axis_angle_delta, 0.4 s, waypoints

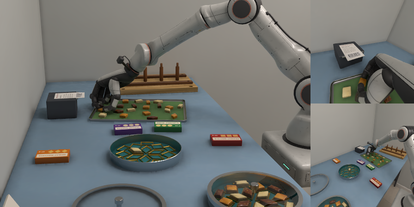R 755 -357 7, 31 27 -91, 64 -76 0, 8, tips 25 44 155, 25 85 157, 9 62 106, -14 57 94, -30 55 84. Base. Camera 777 1225 526, -14 -94 -30, -99 15 0

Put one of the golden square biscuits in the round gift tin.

position: 0.0 0.1 0.8; gripper: 0.0; thumb: 0.0 0.2 -0.2; index: 0.0 -0.3 -0.2; middle: 0.0 -0.1 -0.5; ring: 0.0 0.0 -0.4; little: 0.1 0.0 -0.4
base: 0.0 0.0 0.0
